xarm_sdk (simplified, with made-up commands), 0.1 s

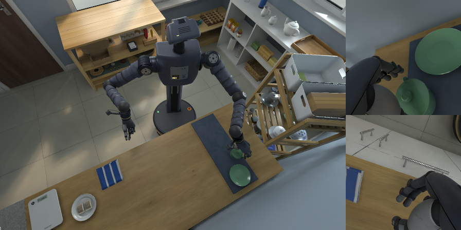R 495 -395 150, 94 0 -33, -33 0 -94, 24, tips 15 27 124, 24 66 125, 6 66 126, -10 40 66, -22 39 59. L 662 339 98, 0 0 -100, -69 -72 0, 96, tips 15 9 124, 21 -102 125, 3 -103 125, -13 -102 121, -27 -100 104. Base. Camera 887 -145 1201, -45 6 -89, 12 99 1
right.set_servo_cartesian([495.0, -395.3, 149.9, -109.3, 0.0, -90.2])
right.set_gripper_position(212)
right.move_thumb(15.0, 27.3, 124.3)
right.move_index(23.9, 66.1, 125.1)
right.move_middle(6.0, 66.3, 125.6)
right.move_ring(-9.8, 40.4, 66.2)
right.move_little(-21.6, 39.3, 59.2)
left.set_servo_cartesian([662.4, 338.6, 98.0, -179.8, -0.1, -43.7])
left.set_gripper_position(850)
left.move_thumb(15.1, 8.8, 124.1)
left.move_index(21.2, -102.4, 125.4)
left.move_middle(3.5, -102.6, 125.3)
left.move_ring(-12.5, -102.5, 121.3)
left.move_little(-27.4, -100.3, 104.5)
base.move(0.0, 0.0, 0.0)

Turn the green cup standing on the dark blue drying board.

right.set_servo_cartesian([494.8, -395.4, 149.9, -109.3, 0.0, -90.2])
right.set_gripper_position(215)
right.move_thumb(15.1, 27.7, 124.2)
right.move_index(23.8, 66.0, 125.1)
right.move_middle(5.9, 66.9, 125.5)
right.move_ring(-9.9, 40.2, 65.7)
right.move_little(-21.2, 39.3, 59.4)
left.set_servo_cartesian([659.0, 343.5, 127.7, -179.6, 0.4, -45.3])
left.set_gripper_position(848)
left.move_thumb(15.5, 8.4, 124.2)
left.move_index(21.1, -102.3, 125.4)
left.move_middle(3.5, -102.8, 125.3)
left.move_ring(-12.5, -102.7, 121.3)
left.move_little(-27.6, -102.2, 104.2)
base.move(0.1, 0.0, 0.0)
